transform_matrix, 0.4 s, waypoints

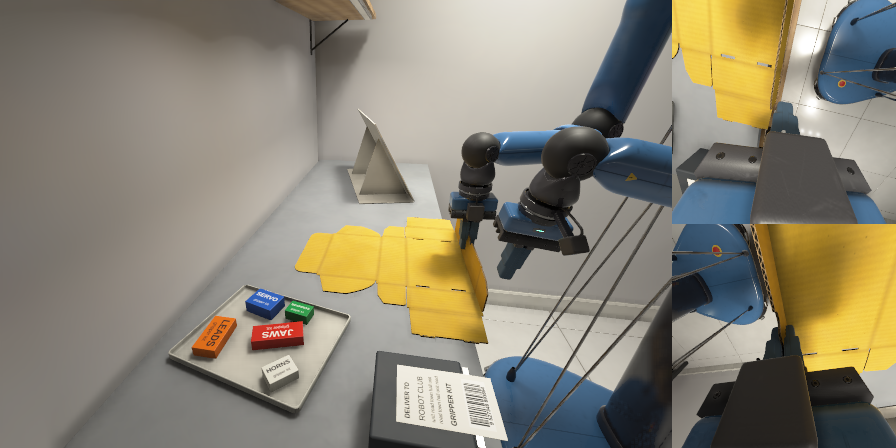R 407 -39 40, -4 0 -100, 100 0 -4, 7. L 382 157 95, 14 -17 -98, -99 -2 -14, 0. Base. Camera 595 693 423, 16 -89 -44, -98 -18 0
right matrix: 0.000 0.999 -0.041 0.407 1.000 0.000 -0.001 -0.039 -0.001 -0.041 -0.999 0.040; gripper: 0.007
left matrix: -0.007 -0.990 0.142 0.382 -0.986 -0.017 -0.167 0.157 0.168 -0.141 -0.976 0.095; gripper: 0.000
base: 0.000 0.000 0.000

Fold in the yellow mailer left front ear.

right matrix: 0.000 0.999 -0.051 0.406 1.000 0.000 0.001 -0.039 0.001 -0.051 -0.999 0.038; gripper: 0.000
left matrix: -0.015 -0.983 0.181 0.401 -0.978 -0.023 -0.206 0.158 0.207 -0.181 -0.962 0.042
